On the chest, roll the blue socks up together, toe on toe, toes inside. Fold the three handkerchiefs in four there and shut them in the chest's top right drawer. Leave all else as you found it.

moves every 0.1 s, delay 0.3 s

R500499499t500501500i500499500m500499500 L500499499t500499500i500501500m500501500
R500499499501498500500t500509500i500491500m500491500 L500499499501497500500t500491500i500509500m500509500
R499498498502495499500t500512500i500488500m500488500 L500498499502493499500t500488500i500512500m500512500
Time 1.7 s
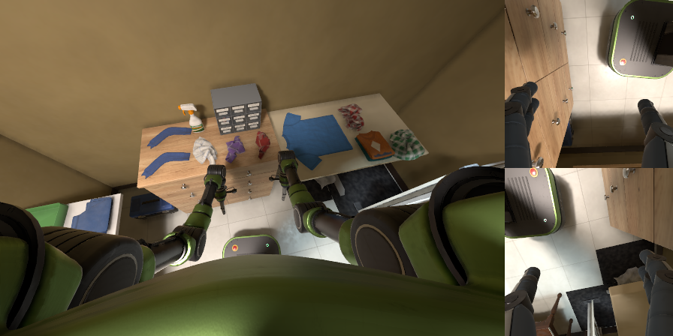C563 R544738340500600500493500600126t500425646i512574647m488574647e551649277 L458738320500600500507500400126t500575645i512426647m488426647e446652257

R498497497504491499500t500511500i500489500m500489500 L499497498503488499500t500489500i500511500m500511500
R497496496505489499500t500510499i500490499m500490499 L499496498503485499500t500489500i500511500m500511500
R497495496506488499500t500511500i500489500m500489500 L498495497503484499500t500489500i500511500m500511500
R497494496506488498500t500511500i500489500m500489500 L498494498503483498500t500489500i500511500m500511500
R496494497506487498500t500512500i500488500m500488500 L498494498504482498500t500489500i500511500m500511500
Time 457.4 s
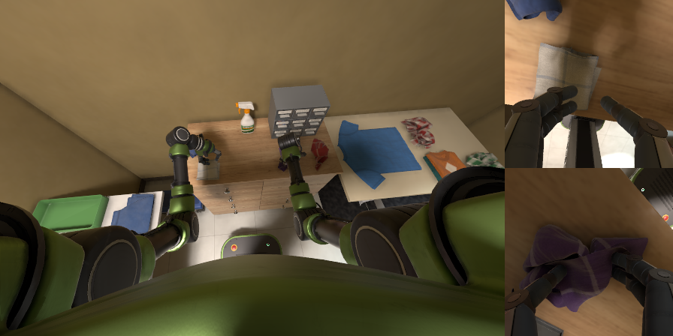C563 R550705371500600500437500422058t500462646i512537647m488538647e551651272 L449688358508600502596492526030t500524646i512477647m488477647e439650268

hold
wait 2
R500500499
R500501499
R500502499
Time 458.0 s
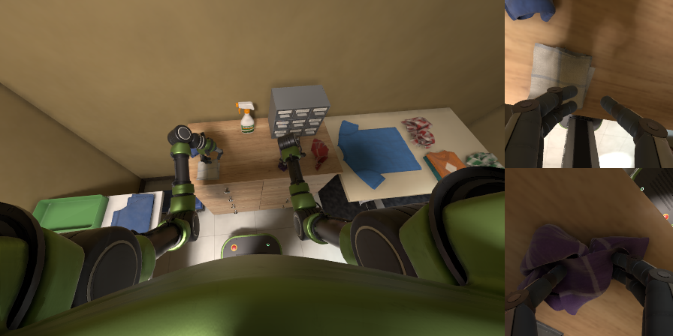C563 R550706371500600500436500423058t500462646i512537647m488537647e551651272 L450687359508600502596491526030t500524646i512477647m488477647e440649269

R500503499
R501503499
hold
hold
R500501499
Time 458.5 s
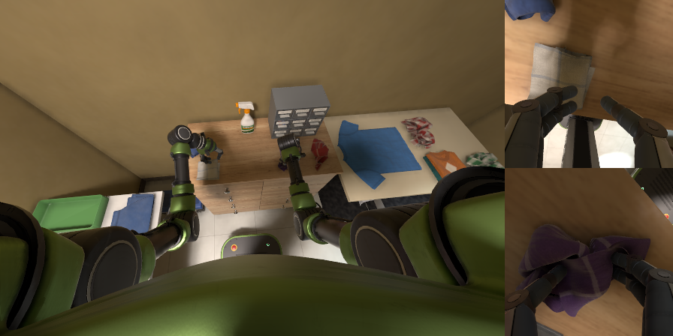C563 R550707371500600500437500423058t500462646i512537647m488537647e551651272 L450687359508600502596491526030t500524646i512477647m488477647e440649269

hold
Rm500499500
hold
hold
hold
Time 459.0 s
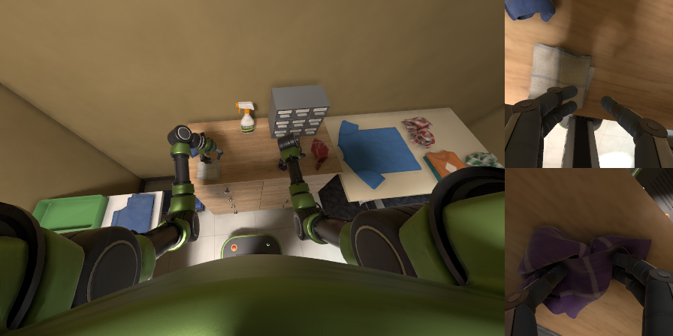C563 R551707371500600500436500423058t500462646i512537647m488537647e551651272 L450687359508600502596491526030t500524646i512477647m488477647e440649269

R500501499
hold
hold
R500501499
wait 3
R493501498500497500500
R486501497500493500500m500501500
R479501495500489500500
R475501495500488500500i500501500
R472501494500487501500
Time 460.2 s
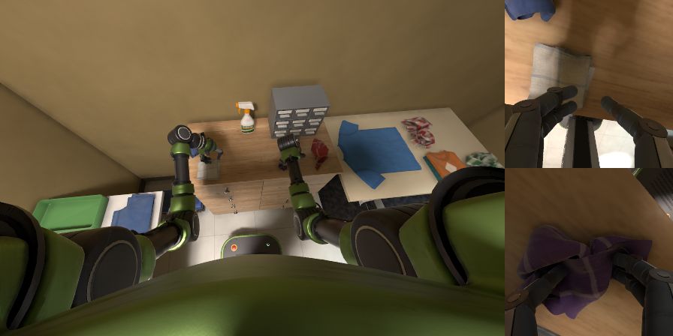C563 R550708371500600500437500422058t500462646i512537647m488537647e551651272 L450687359508600502596491526030t500524646i512477647m488477647e440649269

R471501494500486501500
R470501493500485501500
R469501493500484500500
R468501493499484500500
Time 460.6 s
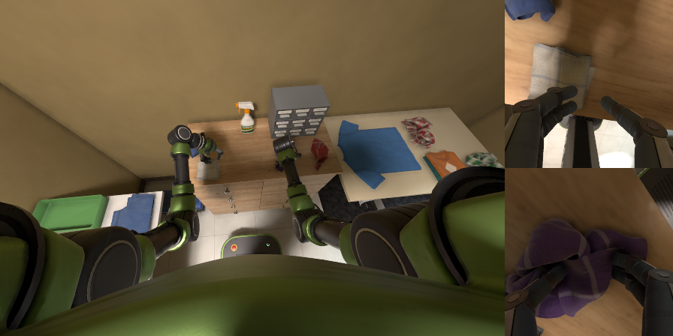C563 R543708370501600500446500416058t500462646i512536647m488537647e550651270 L450687359508600502596491526030t500524646i512477647m488477647e440649269

R467501493499483500500i500501500
R467501493500483501500
R467501493500483501500
R467501493500484501500t500500499
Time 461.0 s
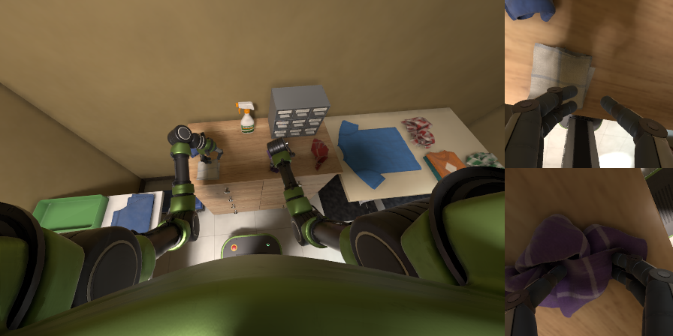C563 R534708369500600500461500408058t500462646i512537647m488537647e549652269 L450687359508600502596491526030t500524646i512477647m488477647e440649269

R467501493500484500500
R468501493500484500500
R469501494500485500500
R470501494500485501500
